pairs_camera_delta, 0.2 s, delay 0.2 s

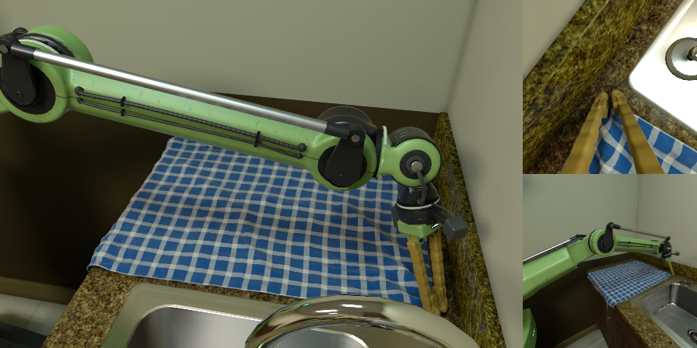R 282 211 771, 24 93 27, -81 35 -47, 2. Camera 1555, 0 -81 -59

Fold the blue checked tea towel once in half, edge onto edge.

position x=-24 y=-36 z=-20 grip=-2
